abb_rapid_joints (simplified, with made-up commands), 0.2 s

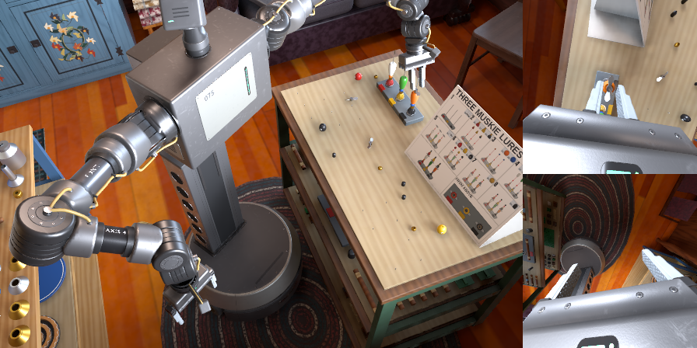R joints -41 123 21 131 -56 3 149, 366 -430 241, 0 0 -100, 0 -100 0, 110. L joints 66 92 -82 91 -55 12 -121, 404 634 177, 32 -20 -93, -53 -85 0, 24. Torso joints 806. Base. Camera 857 -604 1355, -44 41 -80, 76 64 -9
T_ROB_R: MoveAbsJ [-40.6,122.5,20.6,131.1,-56.1,3.2,149.2], v10, fine, tool0;
T_ROB_R: g_MoveTo 110.0;
T_ROB_L: MoveAbsJ [66.0,91.5,-81.8,90.6,-55.5,12.2,-120.9], v10, fine, tool0;
T_ROB_L: g_MoveTo 23.7;
Set_torso [806.1];
Set_base [0.0,0.0,0.0];

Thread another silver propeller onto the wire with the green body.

T_ROB_R: MoveAbsJ [-40.7,122.5,20.6,130.9,-56.1,3.3,149.1], v10, fine, tool0;
T_ROB_L: MoveAbsJ [69.4,90.5,-77.0,92.2,-63.5,11.1,-119.4], v200, fine, tool0;
